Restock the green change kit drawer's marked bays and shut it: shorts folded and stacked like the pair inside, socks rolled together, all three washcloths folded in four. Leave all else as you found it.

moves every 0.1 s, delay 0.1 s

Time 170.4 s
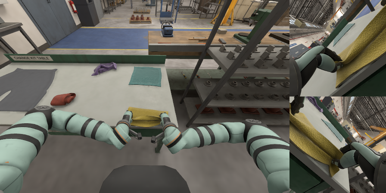C549 R525631315501594534502466594000t516534603i519548605m507545604e599590279 L479631319501594534498534406000t513465603i518454605m505455604e406581292 E500542

R500485511 L500484509e500486506
R500483513 L500483511e499486506
R500483514499500500500e500484510 L500483511499500500500e499485505
R500484515498500500500e500482510 L500484512498500500500e499484505
R500484516498500500500e499483509 L500484513498500500500
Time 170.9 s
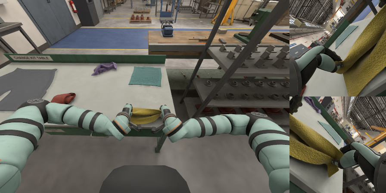C549 R525623322500594533502467594000t516534603i519548605m507545604e599583283 L479623325501594533498533406000t513465603i518454605m505455604e405574295 E500542

R500485516498500500500e499485508 L500484514498500500500
R500485517498500500500e499485507 L500485514498500500500
R500486517498500500500e500486506 L500486515498500500500
R500487517498500500500e498487506 L500486516498500500500
R500487517498500500500e498487506 L499487515498500500500
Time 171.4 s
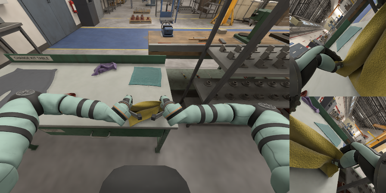C549 R526616332500596529502471596000t516534604i519548605m507544604e599575287 L479616333501596529498529404000t513465603i518454605m505455604e405565297 E500542

R500488516e499489505 L499488514498500500500
R500490514499500500500 L500490513498500500500
R500493509 L500493509
R500495505 L500495505
R500497502500500500500 L500497501
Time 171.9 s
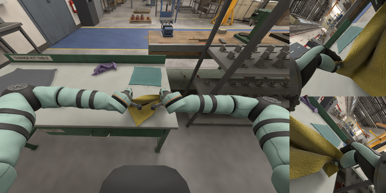C549 R526611339500596526502474596000t516534604i519548605m507544604e598569289 L479611340501597526498526403000t513465603i518454605m505455604e405560298 E500542

hold
hold
hold
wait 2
R500501499 L500500499
R500504499 L500502499
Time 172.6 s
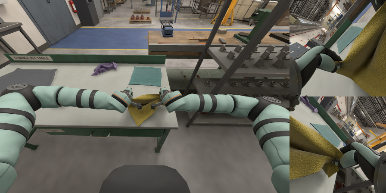C549 R526611340500597526502474597000t516534604i519548605m507544604e598569289 L479611341501597526498526404000t513465603i518454605m505455604e405559298 E500542

R500508498501500500500 L500505499
R500512498502500500500 L500508499
R500515499502500500500 L500511499
R500518499502500500500 L500513499
R500519498503500500500e497510498 L500513499
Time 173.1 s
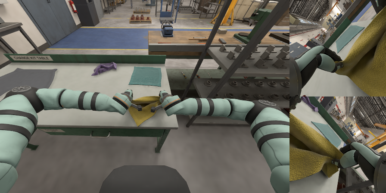C549 R526617340501596528502472596000t516534604i519548605m507544604e598573288 L479616341501597526498526404000t513465603i518454605m505455604e406562298 E500542

R500519498 L500513499
R500518499502500500500 L500513498
R500518499503500500500 L500512498
R500517498 L500511499
R500514498502500500500 L500510499e503503500
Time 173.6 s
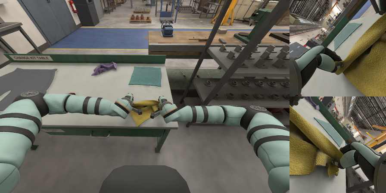C549 R526628340501595532502468595000t516534603i519548605m507545604e597580286 L479624341501596526498526404000t513465603i518454605m505455604e407568297 E500542

R500510499 L500506499
R500506499 L500503499
hold
R501505500
hold
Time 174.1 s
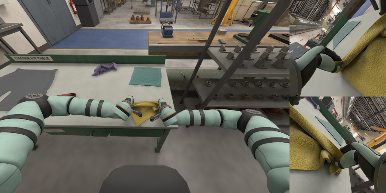C549 R526633340501594535502465594000t516534603i519548605m507545604e596583286 L479628341501596526498526404000t513465603i518454605m505455604e408570298 E500542

hold
hold
R501504498502500500500
R501504496504500500500t501526486i497480490m497491495
R501504496501500500500t498508497i498493497m497499499
R501503497496500500500t497496501i499500500m498503501
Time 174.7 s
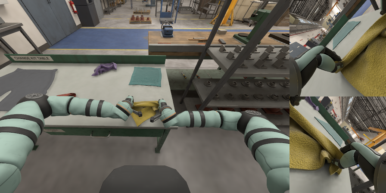C549 R526633340501593538502462592000t515535603i519548606m506545604e596584285 L479628341501597526498526404000t513465603i518454605m505455604e408569297 E500542

R501502497494500500500t498490501i499505500m500509501
R501502497494500500500t498492501i499501499m500506501
R501502497495500500500t498487501i499505499m500511501
R501501496496500500500t498490501i499502499m500507501e499495504
R500500496496500499500t498484500i500508499m500512500e499495504
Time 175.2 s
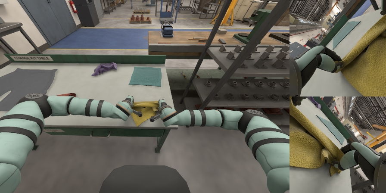C549 R526633338500595531502469595011t513529604i518553605m503552605e597583285 L479628341501597526498526404000t513465603i518454605m505455604e407569297 E500542

R500499497497500499500t498487500i500505500m500507500
R500499497497500500500t499484500i500508500m501510500
R500499496t500486500i500508500m500504500
R500499496498500500500t500487500i500509500m500501500
R501500496t501487499i500509500m500501500
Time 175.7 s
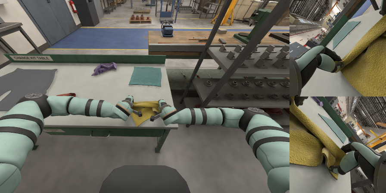C549 R526633336501597526502474597037t511514604i517563605m504566605e597581286 L479628341501596526498526404000t513465603i518454605m505455604e407569297 E500542

R500500496499500500500t501490500i500502501
R500500496t501496501i500498501m500499500
R500500497499500500500t502516500i500488499m500494499
Rt503531494i500480496m500490497
Rt504540488i500475493m500487496
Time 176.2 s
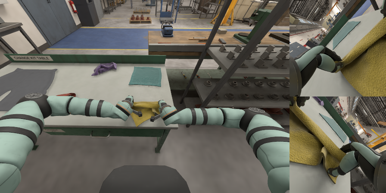C549 R526633335501597523501477597042t512510604i517566605m504564605e597581286 L479628341501596526498526404000t513465603i518454605m505455604e407569297 E500542

Rt502526492i500483496m500489498
Rt500508498i500493499m500493500
Rt499500501i499496500m500496501
Rt498499501m500496500
Rt498498501i500498500m500496500
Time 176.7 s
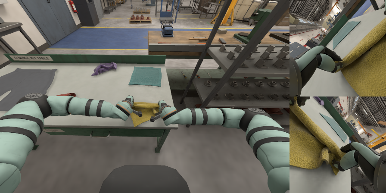C549 R526633335501597523501477597008t515532601i518552604m503554604e597581286 L479627341501596526498526404000t513465603i518454605m505455604e407569297 E500542

Rt498498501
Rt499497501i500500501
Rm500498500
Rt499498501i500501501
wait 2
Rt499500500
R500499500499500500500t499500500
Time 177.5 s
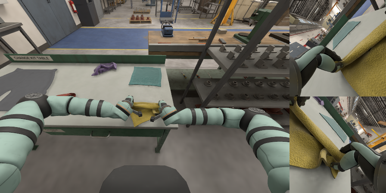C549 R526633335501597523501477597014t514525604i517552605m503552605e597581286 L479628341501596526498526404000t513465603i518454605m505455604e407569297 E500542

R500497500495500500500
R500496500491500500500
R500496501489500500500t499497500i500503500m500502500
R500496501489500500500t499492500i500509500m500509500
R500496501489500500500t500489500i500513500m500513500
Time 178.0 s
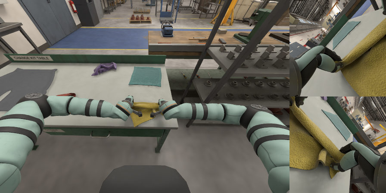C549 R526632335500600510502490600017t513523604i518554605m503553605e596578287 L479628341501597526498526404000t513465603i518454605m505455604e407569297 E500542

R500495501489500500500t500499500i500502500m500503500
R500495501489501500500t500497500i500504500m500504500
R500496501489500500500t500505500i500498500m500497500
R500497500t500506500i500496500m500495500
Rt500505500m500495500
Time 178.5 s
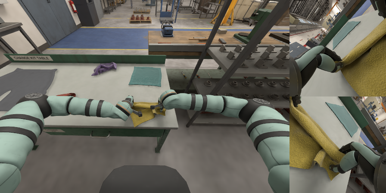C549 R526631335500599489502511599029t513519604i518561605m503560605e595573290 L479628341501597526498526404000t513465603i518454605m505455604e407569297 E500542

Rt500504500i500495500m500495500
R500499500t500504500i500495500m500495500
Rm500495500
Rt500504500i500495500m500495500
Rt500504500i500495500m500495500
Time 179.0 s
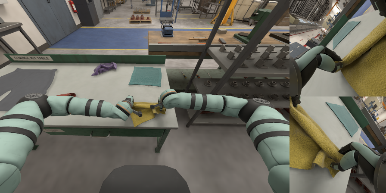C549 R526631336500599489502511599015t513525604i518554605m503552605e595573290 L479628341501597526498526404000t513465603i518454605m505455604e407569297 E500542

R500498499501500500500t500504500i500495500m500494500
Rt500505500i500495500m500494500
R500499499501500500500t500505500i500494500m500494499
Rt499506500i500494500m500493499
R500499499501500500500t499507499i500493499m500493499e499498501
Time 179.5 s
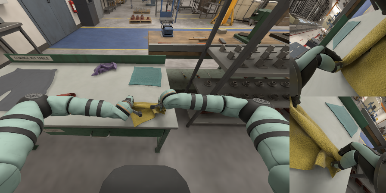C549 R526631336500600490502510600006t513528605i518548606m503546606e595573290 L479628341501597526498526404000t513465603i518454605m505455604e407569297 E500542

R500498499502500500500t500503499i500492498m500492499
R500498499503500500500i500492497
R500499499503500500500t501521493i499488495m501492495
R500499499503500500500t504536484i497480490m502489492
Rt506545474i496474485m502485490
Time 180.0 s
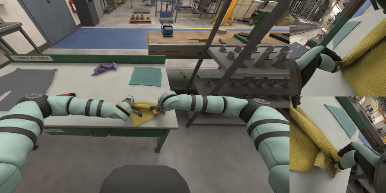C549 R526631336500600495501505600003t513527606i519543606m502543607e595573290 L479628341501597526498526404000t513465603i518454605m505455604e407569297 E500542

hold
hold
hold
hold
R500496500501500500500i496473484m501484490 L500496500499500500500
R500492501503500500500 L500493500
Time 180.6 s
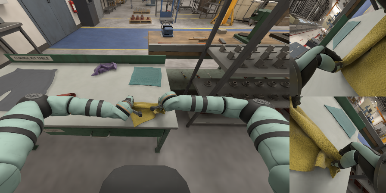C549 R526631336500600495502505600002t513529605i518544606m503543607e595573290 L479628341501597526498526404000t513465603i518454605m505455604e407569297 E500542

R500486502505500500500 L500488501498500500500
R500480503506500500500 L500483502497500500500
R500475504508500500500 L500479502497499500500
R500473505509500500500 L499477503497499500500
R500474505508500500500 L500478503497500500500
